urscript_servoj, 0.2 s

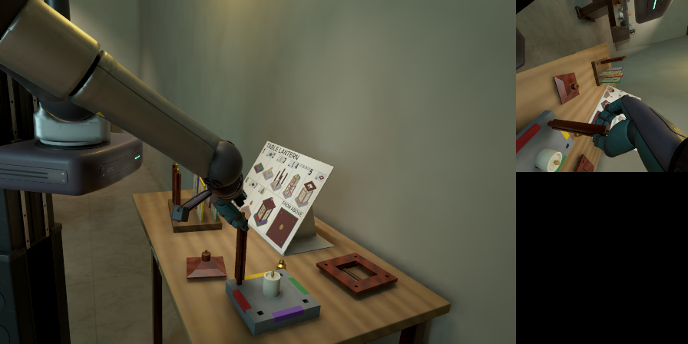R joints 70 73 60 117 -18 39 -149, 416 36 985, 48 37 -79, -61 79 1, 13, tips 15 32 124, 23 61 125, 7 59 125, -10 43 56, -22 41 51. Torso joints 832. Base. Camera 507 -671 1294, -8 96 -26, 99 10 7
servoj([1.2203, 1.2687, 1.0549, 2.0336, -0.3219, 0.6737, -2.5966])
rq_move(220)
set_thumb([0.015, 0.032, 0.124])
set_index([0.023, 0.061, 0.125])
set_middle([0.007, 0.059, 0.125])
set_ring([-0.010, 0.043, 0.056])
set_little([-0.022, 0.041, 0.051])
set_torso([0.832])
set_base([0.000, 0.000, 0.0000])

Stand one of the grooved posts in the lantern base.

servoj([1.2143, 1.2823, 1.0418, 2.0283, -0.3304, 0.6650, -2.6029])
rq_move(255)
set_thumb([0.016, 0.046, 0.120])
set_index([0.022, 0.055, 0.123])
set_middle([0.006, 0.052, 0.122])
set_ring([-0.010, 0.042, 0.056])
set_little([-0.021, 0.041, 0.051])
set_base([0.000, 0.000, -0.0001])
